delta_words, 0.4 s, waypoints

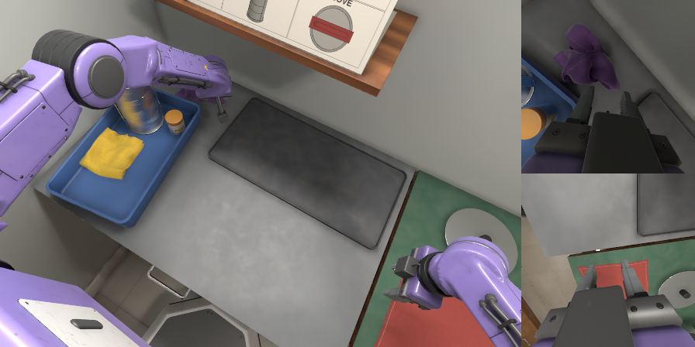R 304 646 83, -7 100 4, 47 0 88, 46. L -108 725 628, -7 87 49, 99 0 15, 50. Base. Camera 798, 4 89 45, 100 -4 0

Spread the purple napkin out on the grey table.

R right 0 L left 9 down 42 away 34 tipaway 2 ccw 6 B500500500
